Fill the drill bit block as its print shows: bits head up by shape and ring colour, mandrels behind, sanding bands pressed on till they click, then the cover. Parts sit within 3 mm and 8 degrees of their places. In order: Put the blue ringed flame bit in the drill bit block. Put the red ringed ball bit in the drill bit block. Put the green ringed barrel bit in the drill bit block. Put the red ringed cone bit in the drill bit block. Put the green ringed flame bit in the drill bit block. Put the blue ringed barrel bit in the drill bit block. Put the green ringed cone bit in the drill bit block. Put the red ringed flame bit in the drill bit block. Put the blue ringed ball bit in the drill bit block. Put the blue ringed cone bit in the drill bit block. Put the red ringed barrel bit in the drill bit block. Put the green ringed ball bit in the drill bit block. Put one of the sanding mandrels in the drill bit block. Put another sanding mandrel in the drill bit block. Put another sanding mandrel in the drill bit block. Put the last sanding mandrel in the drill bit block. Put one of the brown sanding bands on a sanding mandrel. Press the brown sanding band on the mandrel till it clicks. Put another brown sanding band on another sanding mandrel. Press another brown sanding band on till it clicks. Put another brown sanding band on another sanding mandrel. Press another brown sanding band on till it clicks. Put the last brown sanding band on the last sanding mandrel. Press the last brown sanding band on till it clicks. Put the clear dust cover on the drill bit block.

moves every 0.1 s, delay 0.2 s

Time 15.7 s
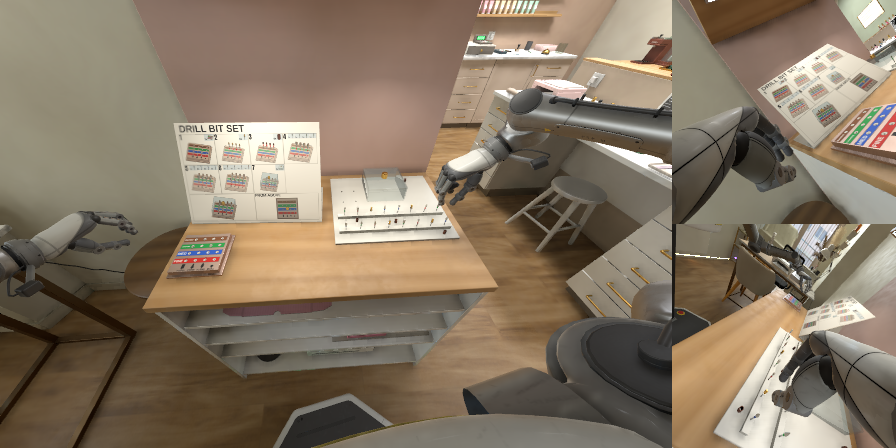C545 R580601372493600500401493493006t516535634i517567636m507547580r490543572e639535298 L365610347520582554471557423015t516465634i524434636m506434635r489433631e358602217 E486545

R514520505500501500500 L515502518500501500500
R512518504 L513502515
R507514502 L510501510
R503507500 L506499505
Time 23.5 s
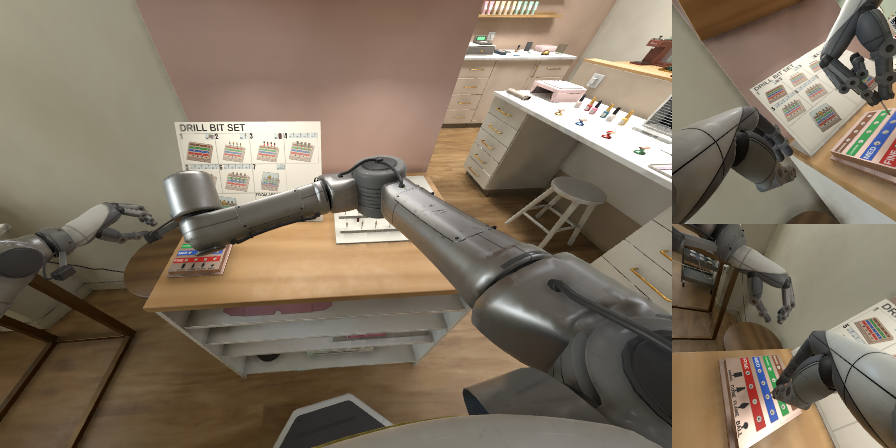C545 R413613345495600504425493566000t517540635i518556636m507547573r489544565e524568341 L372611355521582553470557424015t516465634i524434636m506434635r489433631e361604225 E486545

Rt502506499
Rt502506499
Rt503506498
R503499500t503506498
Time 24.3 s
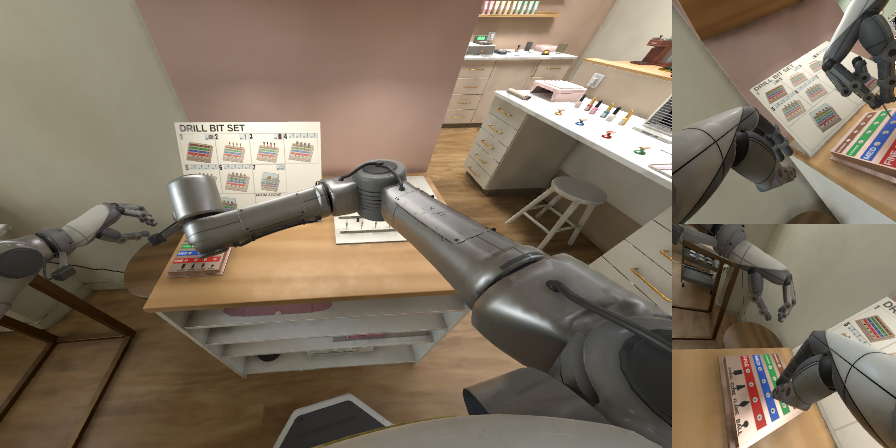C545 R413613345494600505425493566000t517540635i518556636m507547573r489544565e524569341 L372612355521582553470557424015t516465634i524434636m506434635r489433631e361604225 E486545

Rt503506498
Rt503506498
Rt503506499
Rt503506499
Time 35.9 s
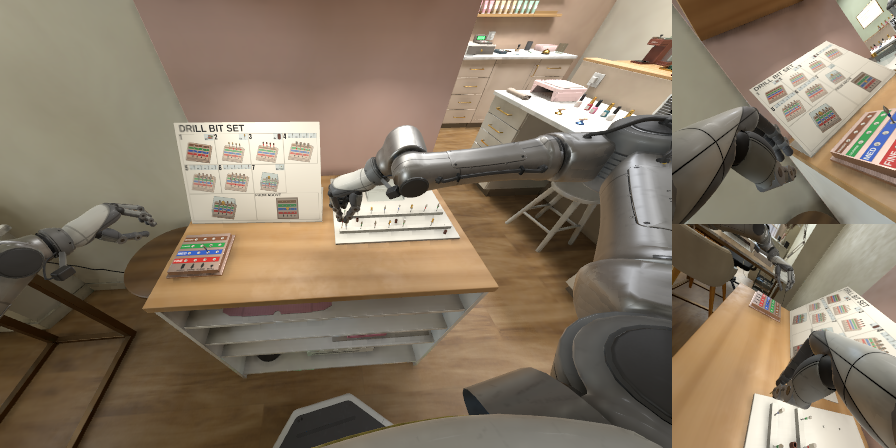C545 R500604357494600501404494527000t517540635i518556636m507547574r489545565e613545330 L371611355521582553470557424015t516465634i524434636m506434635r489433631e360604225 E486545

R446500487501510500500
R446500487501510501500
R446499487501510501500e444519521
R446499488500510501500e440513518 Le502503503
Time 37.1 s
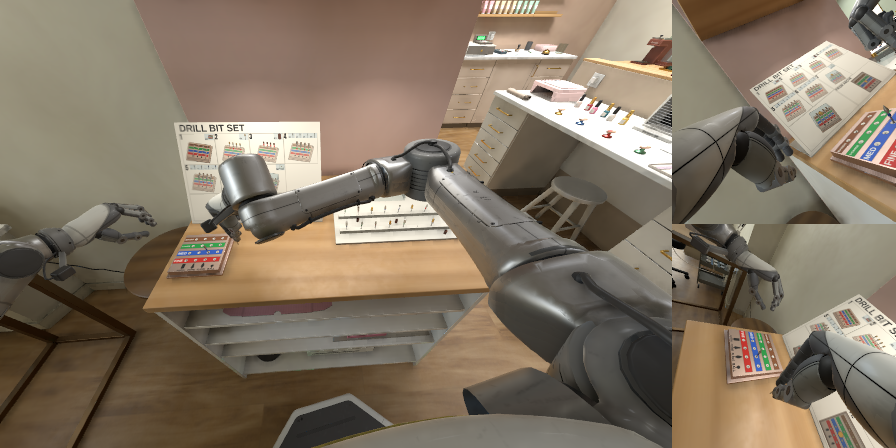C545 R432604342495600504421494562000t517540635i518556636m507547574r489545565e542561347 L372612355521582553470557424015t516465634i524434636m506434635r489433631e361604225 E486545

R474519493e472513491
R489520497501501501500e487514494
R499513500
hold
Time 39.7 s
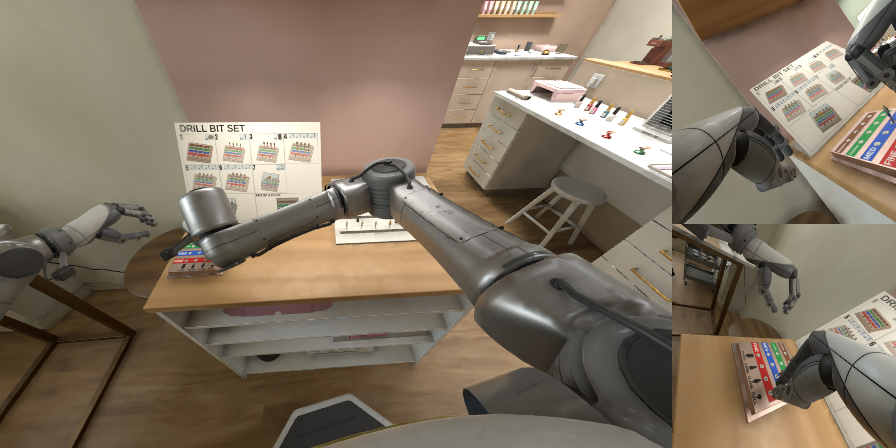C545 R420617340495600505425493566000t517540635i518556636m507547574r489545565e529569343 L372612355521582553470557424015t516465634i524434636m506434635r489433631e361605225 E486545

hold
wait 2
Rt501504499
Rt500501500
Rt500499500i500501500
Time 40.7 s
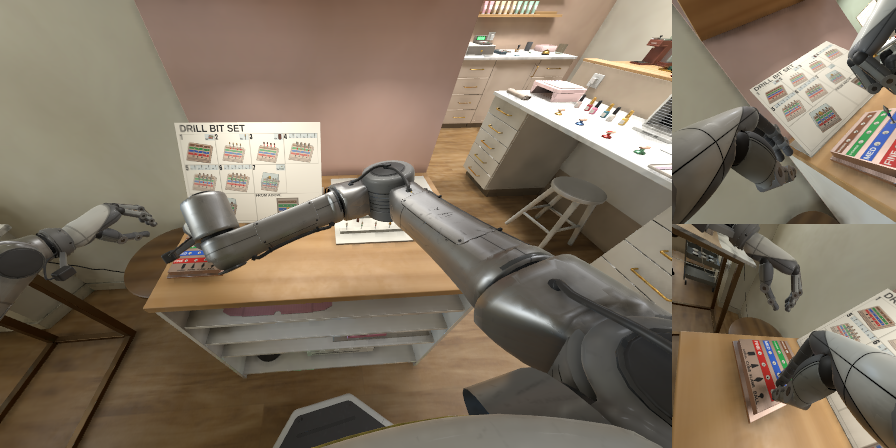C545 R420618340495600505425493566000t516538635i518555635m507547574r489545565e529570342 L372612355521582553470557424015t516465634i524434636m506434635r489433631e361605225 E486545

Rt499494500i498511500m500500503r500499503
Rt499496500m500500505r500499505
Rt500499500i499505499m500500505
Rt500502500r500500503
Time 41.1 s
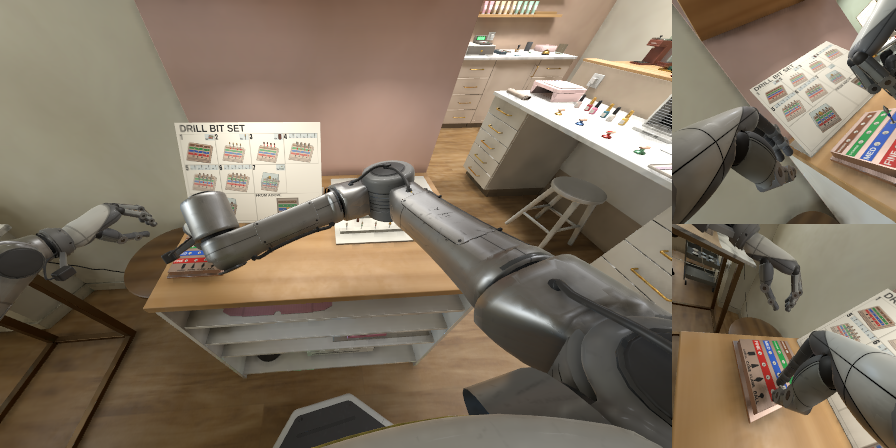C545 R420618340495600505425493566005t516534635i517563637m507547575r489544567e529570342 L372612355521582553470557424015t516465634i524434636m506434635r489433631e361605225 E486545

Rt500503500i500499500m500500502
R501498499
hold
R501493499
R502485499
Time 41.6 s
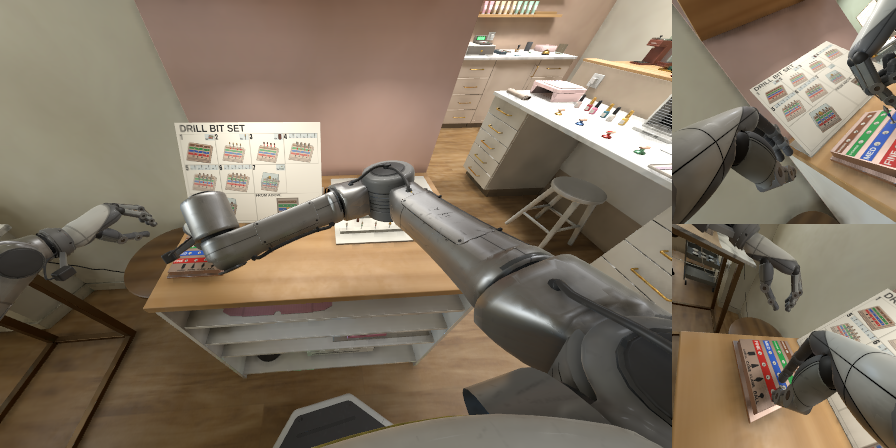C545 R420618340495600505425493566004t516536635i517565636m507547580r489544571e529570342 L372612355521582553470557424015t516465634i524434636m506434635r489433631e361605225 E486545

R510479501500499500500
R524477505500497500500
R539482509500495500500e538488511
R549490511500493500500e551490511
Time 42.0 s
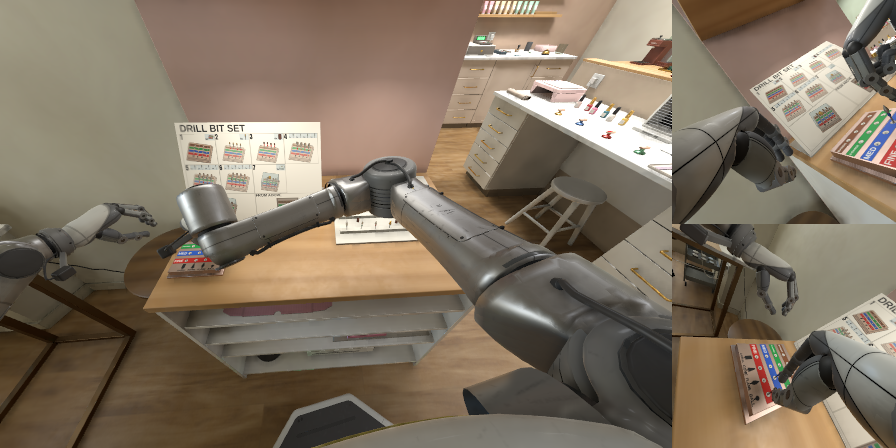C545 R422612340495600505424493565004t516536635i517565636m507547580r489544571e533566344 L372612355521582554470557424015t516465634i524434636m506434635r489433631e361605225 E486545

R554497512499492500500
R556500513499491499500
R556500513500491499500
R556500512500491500500e562490496
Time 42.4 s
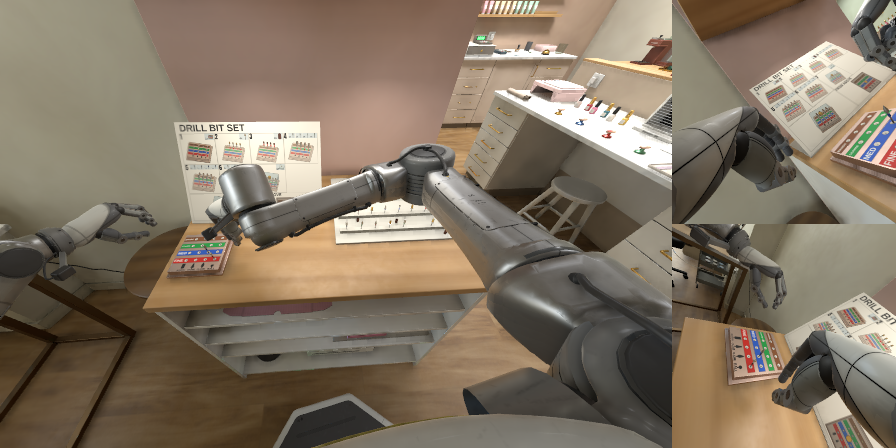C545 R441608345494600504418492557004t516536635i517565636m507547580r489544571e556563348 L372611355521582554470557424015t516465634i524434636m506434635r489433631e361604225 E486545

R556499512499490500500e562488492
R556499513499490499500e561487488
R556500513499490499500e557484485
R556500513500490500500e556481481
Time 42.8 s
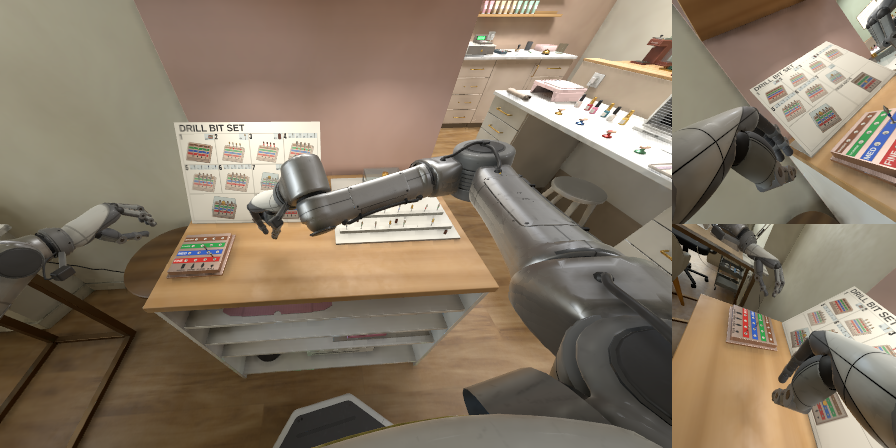C545 R464608350493600504411493546004t516536635i517565636m507547580r489544571e582559345 L372611355521582554470557424015t516465634i524434636m506434635r489433631e361604225 E486545

R556500513500489500500e553478478
R556498513500489500500e547473476 Le501499503
R556500512499490499500
R555500513499490499500
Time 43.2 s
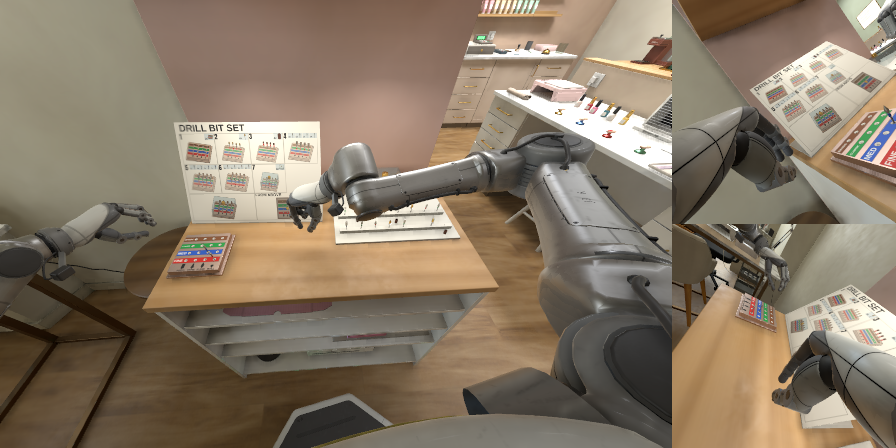C545 R486609356493600503406492532004t516536635i517565636m507547580r489544571e604551336 L371612355521582554470557424015t516465634i524434636m506434635r489433631e361605225 E486545

R555500513499490500500
R555499513500490500500
R556499513500490499500
R556500513499490499500
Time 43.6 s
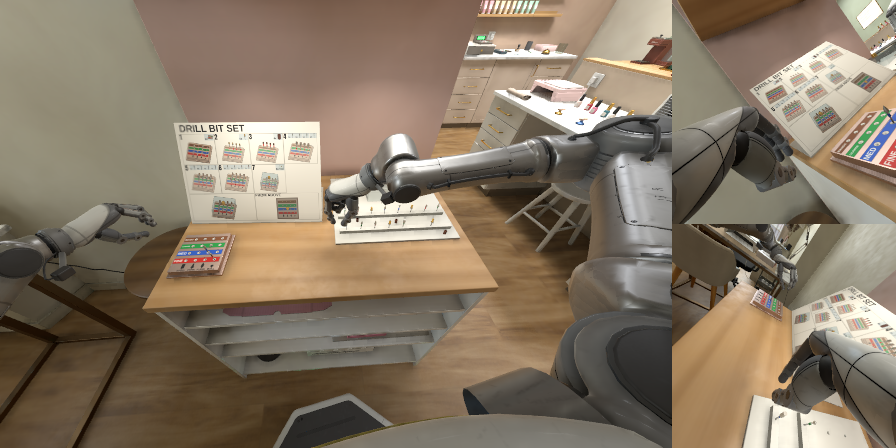C545 R508609361492600502402492518004t516536635i517565636m507547580r489544571e619541324 L371612355521582554470557424015t516465634i524434636m506434635r489433631e361605225 E486545

R555500513499491499500
R555499512499491499500
R554500512499492499500
R551500511499492499500
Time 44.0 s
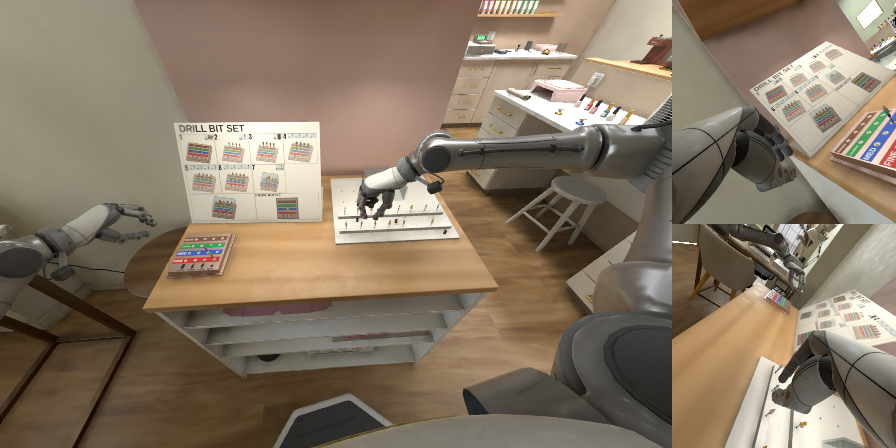C545 R531609367492600501400492505004t516536635i517565636m507547580r489544571e628538315 L371612355521582553470557424015t516465634i524434636m506434635r489433631e360605225 E486545

R542503509500494499500e505500494
R530506507500496499500
R517506504499497499500
R507503501
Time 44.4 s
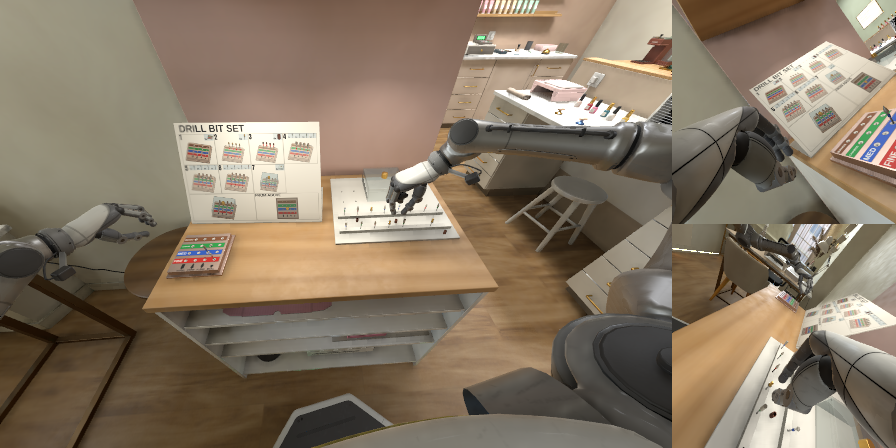C545 R550609371492600500400492495004t516536635i517565636m507547580r489544571e631538310 L371611355521582554470557424015t516465634i524434636m506434635r489433631e360605225 E486545

hold
hold
hold
hold
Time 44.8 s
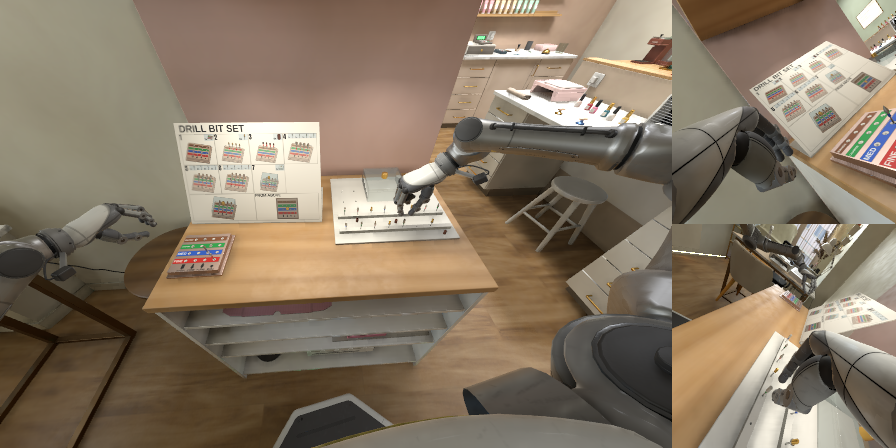C545 R553611372493600499400493493004t516536635i517565636m507547580r489544571e632539310 L371612355521582553470557424015t516465634i524434636m506434635r489433631e360605225 E486545

hold
R499500499
hold
hold
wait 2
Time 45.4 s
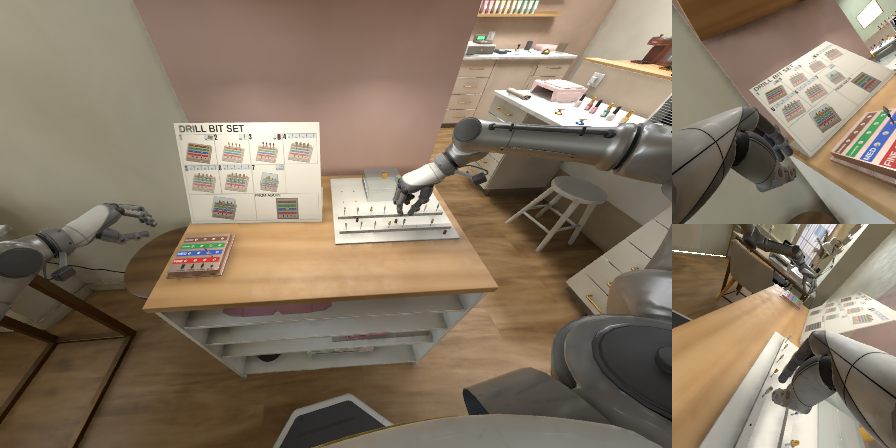C545 R552611372493600499400493493004t516536635i517565636m507547580r489544571e631539311 L371612355521582553470557424015t516465634i524434636m506434635r489433631e360605225 E486545

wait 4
R500505497t500498500i500502500
R500511495
R500514495
R501514496
R500509497
hold
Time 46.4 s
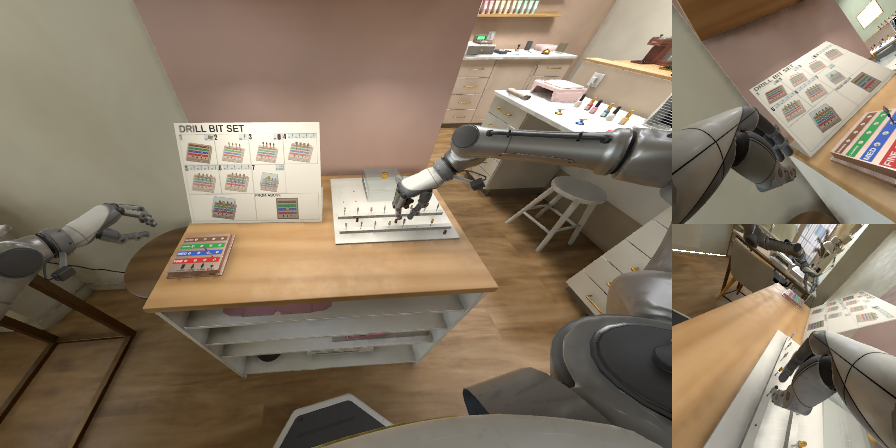C545 R552616371493600499400493493006t516534635i517566636m507547580r489544571e632541311 L371612355521582553470557424015t516465634i524434636m506434635r489433631e360605225 E486545

hold
hold
Rt501505500i501495500
Rt501506500i501493500
Rt501506500i501493500
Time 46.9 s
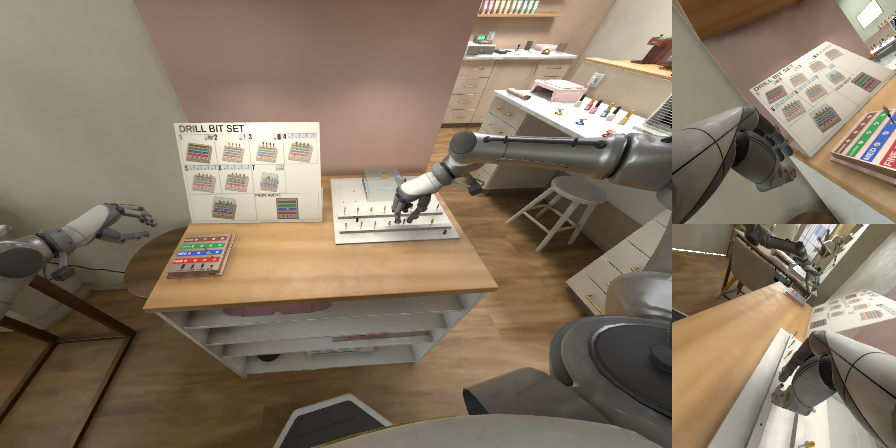C545 R552617370493600499400493493006t516534635i517566636m507547580r489544571e632541311 L371612355521582553470557424015t516465634i524434636m506434635r489433631e360605225 E486545

Rt501505500i500493500
hold
Rt501505498i501494498m500500499r500500499
Rm500500497r500500497
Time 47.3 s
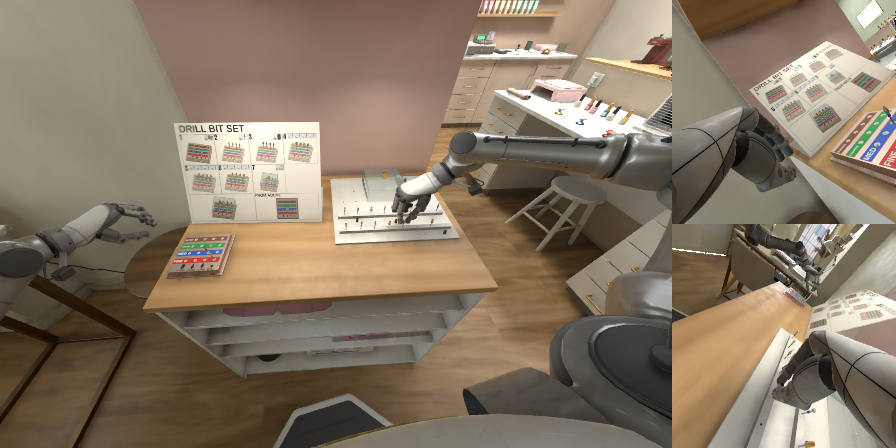C545 R552617370493600499400493493000t517540635i517560636m507547580r489544571e632541311 L371612355521582553470557424015t516465634i524434636m506434635r489433631e360605225 E486545

Rt500505498m500500496
Rr500500497
Rm500500497r500501498
hold
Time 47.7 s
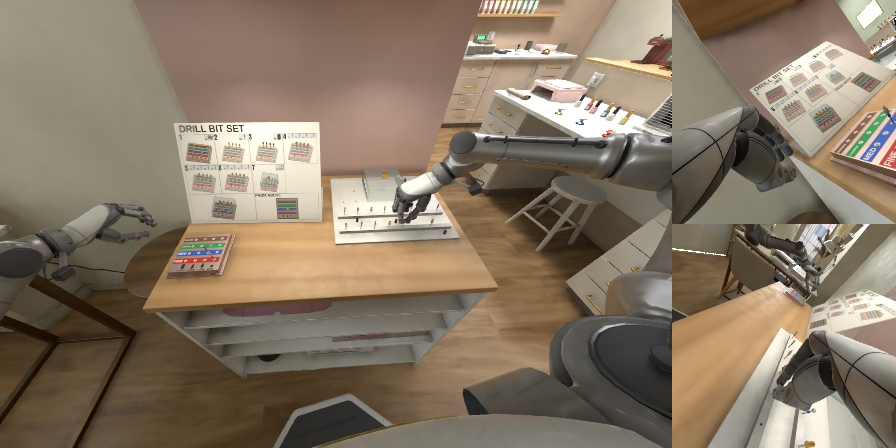C545 R552617370493600499400493493000t517540634i518559636m507547577r489544568e632541311 L371612355521582553470557424015t516465634i524434636m506434635r489433631e360605225 E486545

R501495499
R501489499
R499480499
R497471499
R486469498500502500500
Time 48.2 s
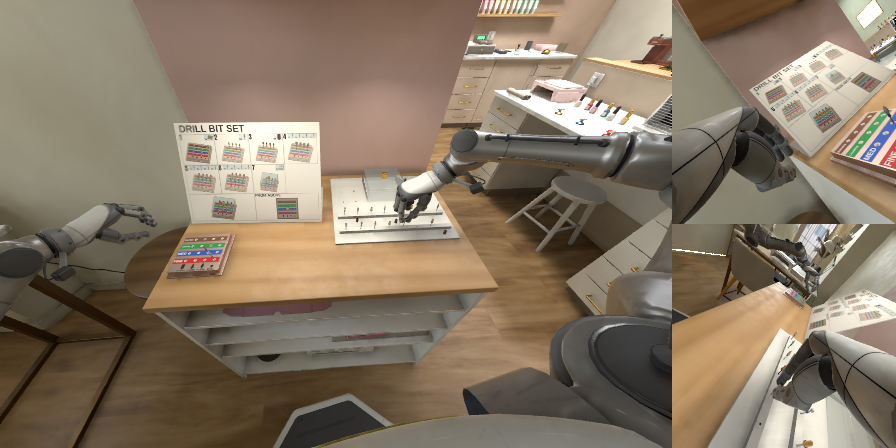C545 R552615370493600499400493494000t517540634i518559636m507547575r489545566e632540310 L371612355521582553470557424015t516465634i524434636m506434635r489433631e360605225 E486545

R468476495500504500500e491490509
R452485493500506500500
R445493492500507500500
R443498491500507501500
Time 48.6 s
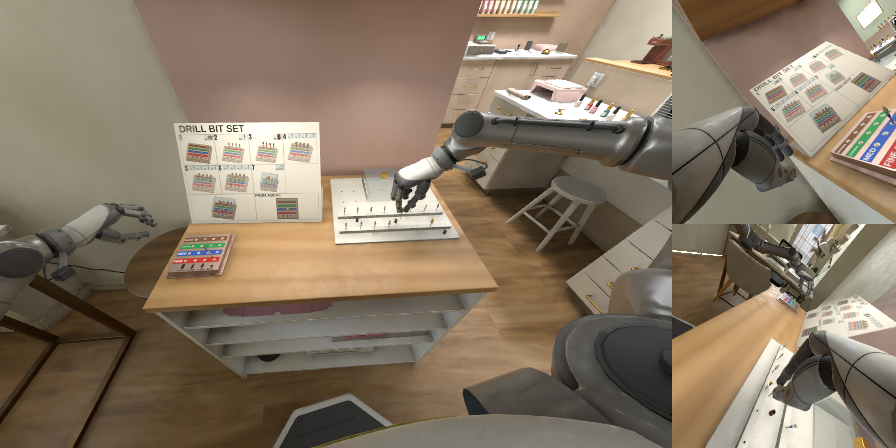C545 R543604369493600499400493497000t517540634i518559636m507547575r489545566e629535313 L371611356521582553470557424015t516465634i524434636m506434635r489433631e360605225 E486545

R442500491501508501500
R442499491501509501500
R442499491501509501500e470504528
R443500491501509501500e465505529
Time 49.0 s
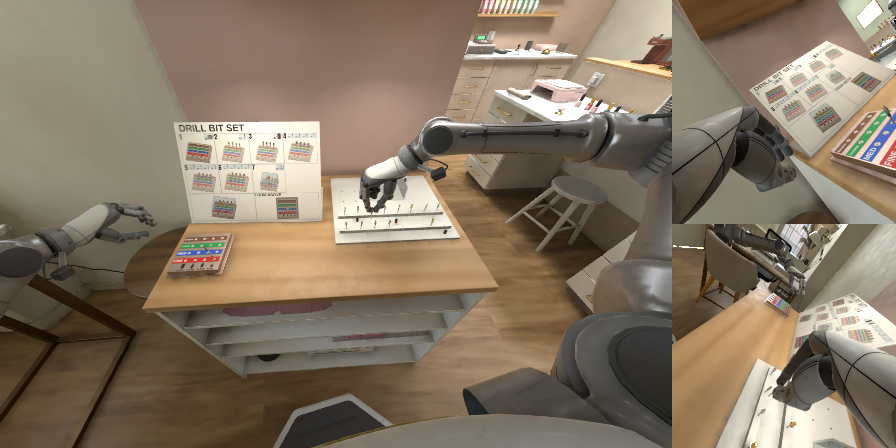C545 R520603366494600500401494508000t517540634i518559636m507547575r489545566e620537323 L371611355521582553470557424015t516465634i524434636m506434635r489433631e360604225 E486545

R443500491501509501500
R443500491500509501500
R443500492500510501500
R443500492501510501500
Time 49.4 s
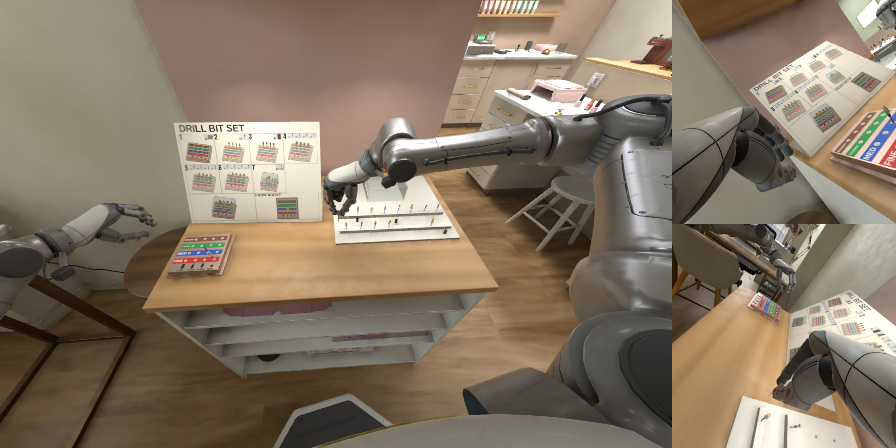C545 R496603363494600501402494521000t517540634i518559636m507547575r489545566e605540334 L371611355521582553470557424015t516465634i524434636m506434635r489433631e361605225 E486545

R443499492501510501500
R444499492501510501500
R444500492501510500500e443516518
R444500491501510500500e440513515
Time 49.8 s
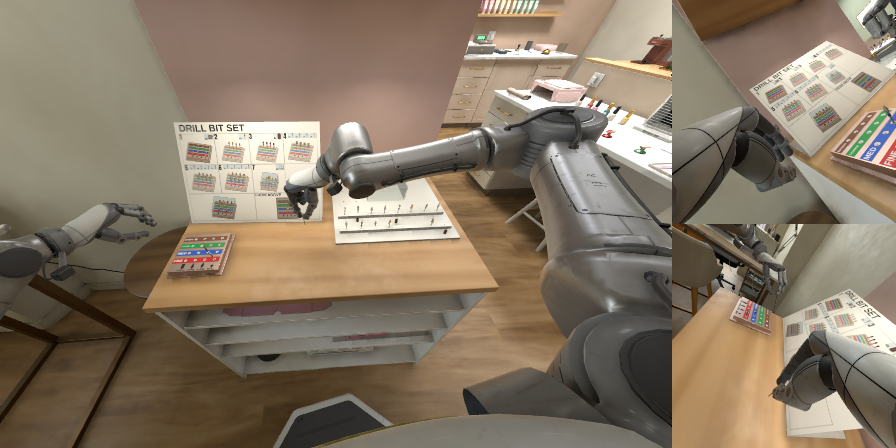C545 R473603360494600501406494534000t517540634i518559636m507547575r489545566e585547344 L372611355521582553470557424015t516465634i524434636m506434635r489433631e361604225 E486545

R443500492501510501500e438511511
R443500492501510501500
R443499492501509501500
R444500492501509501500
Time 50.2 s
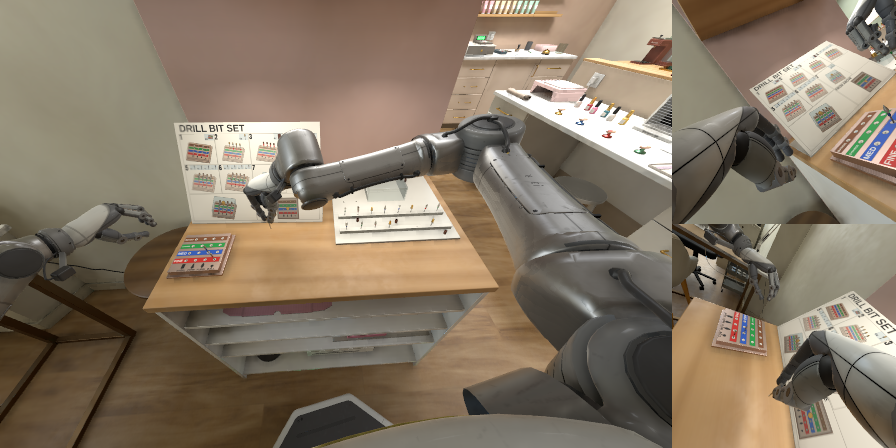C545 R449603357494600502412494547000t517540634i518559636m507547575r489545566e561551348 L372612355521582553470557424015t516465634i524434636m506434635r489433631e361605225 E486545

R444500492501509501500e439505494
R444500492501508500500
R444500492501508500500
R446503492501508501500
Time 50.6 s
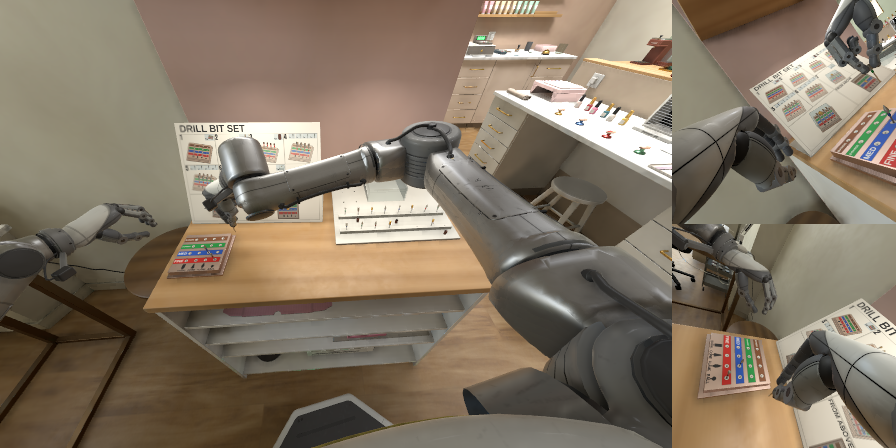C545 R426603354495600503418494557000t517540634i518559636m507547575r489545566e536552346 L372612355521582553470557424015t516465634i524434636m506434635r489433631e361605225 E486545

R450509493501507501500
R462516495501505501500e457511481
R479521497
R494517499
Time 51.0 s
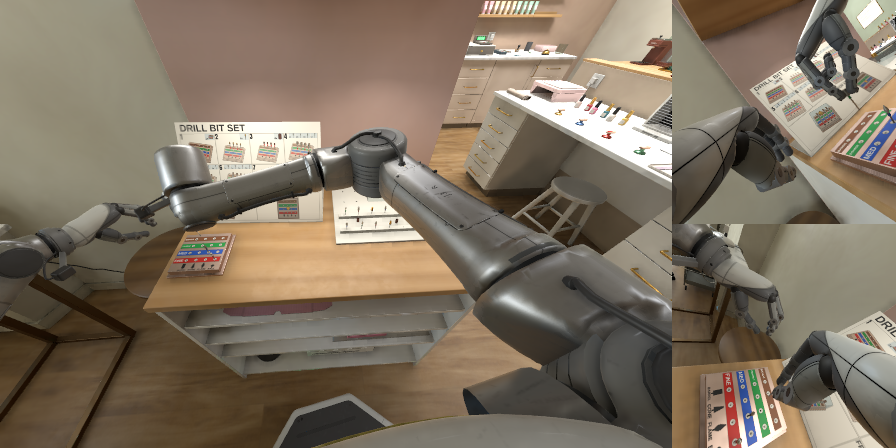C545 R404606351495600504424494565000t517540634i518559636m507547575r489545566e514555339 L372612355521582553470557424015t516465634i524434636m506434635r489433631e361605225 E486545

R501510500
hold
R501499499500500500500
hold
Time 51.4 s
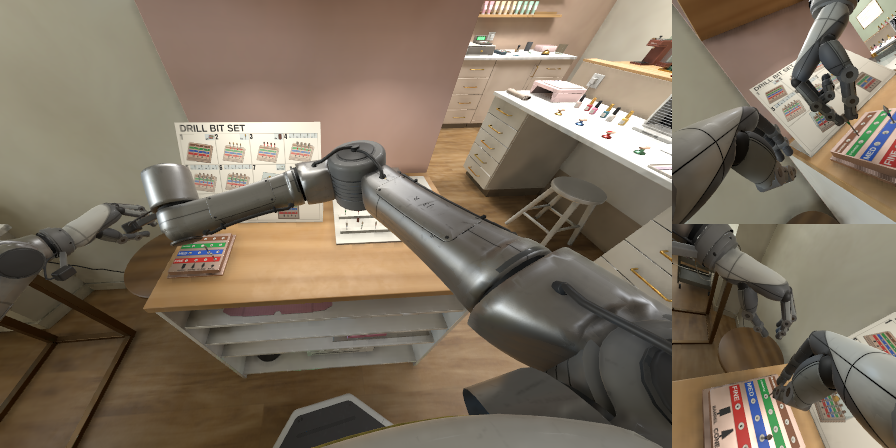C545 R400612351495600505425493566000t517540634i518559636m507547575r489545566e512559338 L372612355521582553470557424015t516465634i524434636m506434635r489433631e361605225 E486545

R501499500
hold
hold
hold
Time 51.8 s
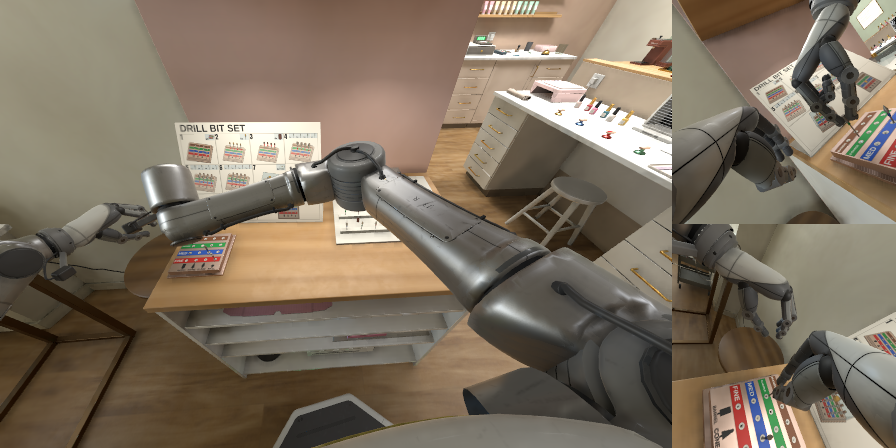C545 R400612351495600505425493566000t517540634i518559636m507547575r489545566e512559338 L372612355521582553470557424015t516465634i524434636m506434635r489433631e361605225 E486545

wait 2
R500501499
R499503499
R500504499
R501504498
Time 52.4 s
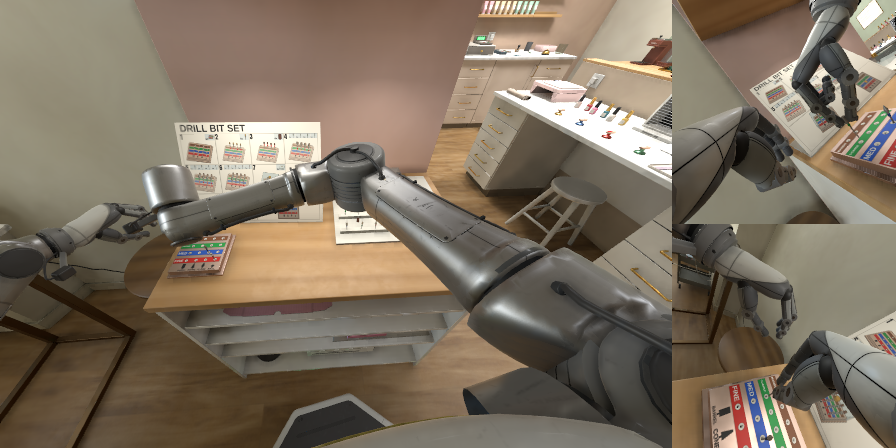C545 R400613351495600505425493566000t517540634i518559636m507547575r489545566e512559337 L372612355521582553470557424015t516465634i524434636m506434635r489433631e361605225 E486545

R501505499
R501505499
R502506499
R503507499
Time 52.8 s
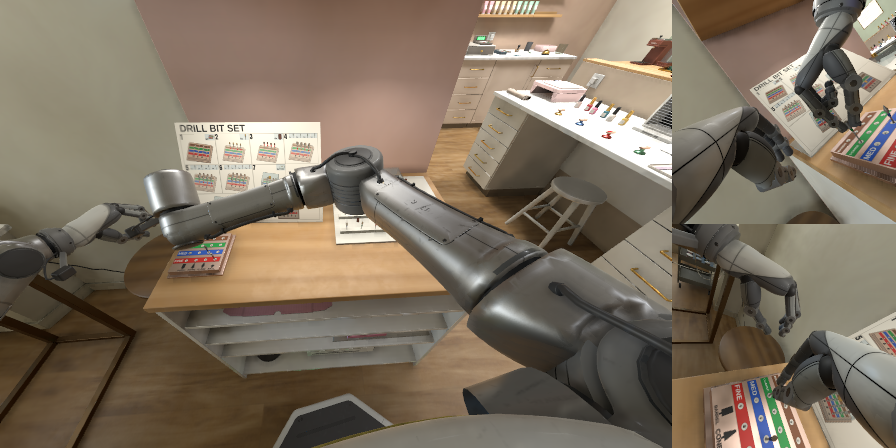C545 R400615351495600505425493566000t517540634i518559636m507547575r489545566e512561337 L372612355521582553470557424015t516465634i524434636m506434635r489433631e361605225 E486545

hold
hold
hold
hold
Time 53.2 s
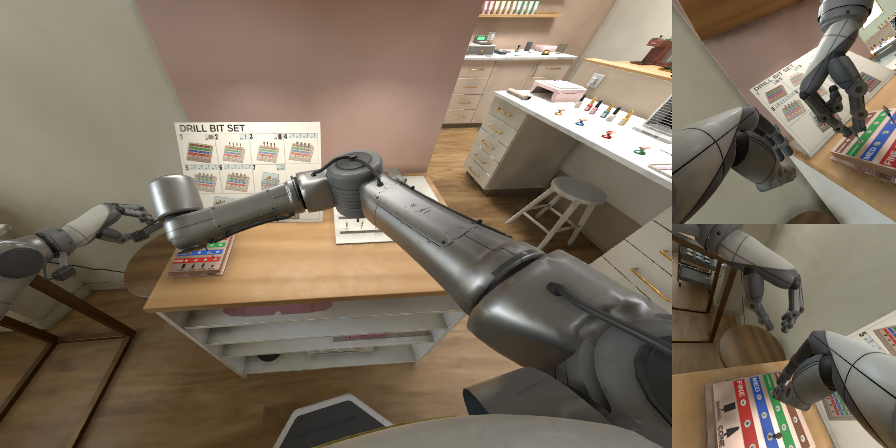C545 R400617350495600505425493566000t517540634i518559636m507547575r489545566e512562337 L372612355521582553470557424015t516465634i524434636m506434635r489433631e361605225 E486545

hold
hold
R502498499
hold
hold
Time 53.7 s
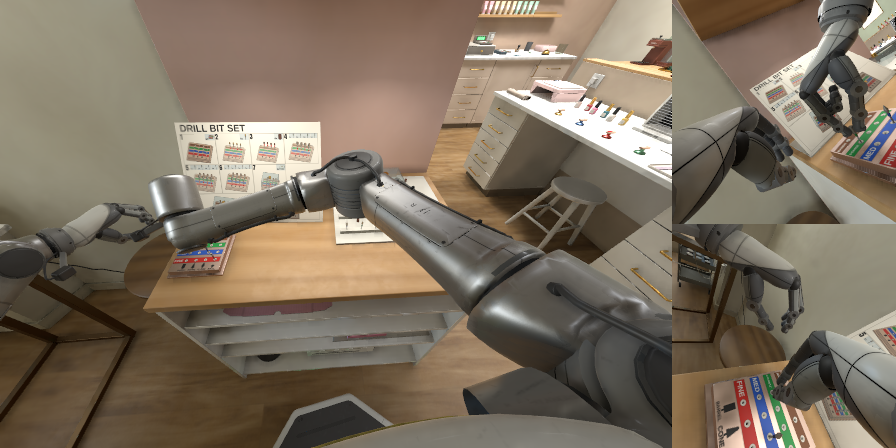C545 R400617350495600505425493566000t517540634i518559636m507547575r489545566e512562337 L372612355521582553470557424015t516465634i524434636m506434635r489433631e361605225 E486545

hold
Rt500502499i500498499
Rt500501500i500499500
Rt500499500i500501500
hold
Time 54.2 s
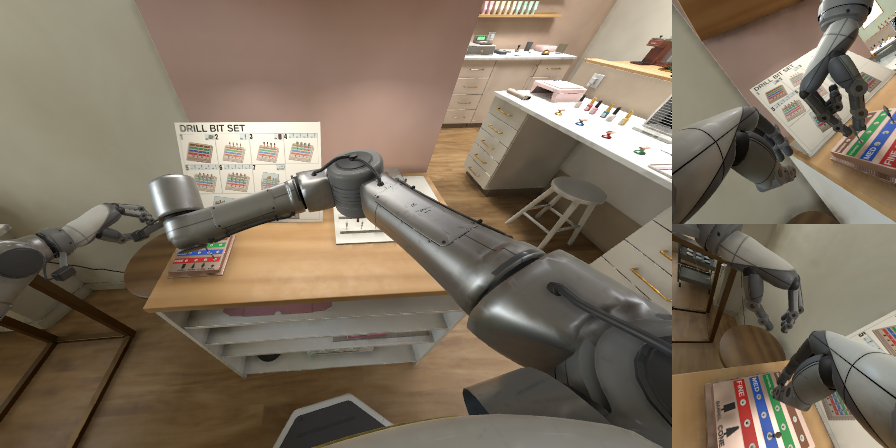C545 R400617350495600505425493566000t517539634i518559636m507547575r489545566e512562337 L372612355521582553470557424015t516465634i524434636m506434635r489433631e361605225 E486545

Rt500499500i500501500
Rt500499500i500502500
Rt499496500i499504500
Ri499505500m500500501r500500501
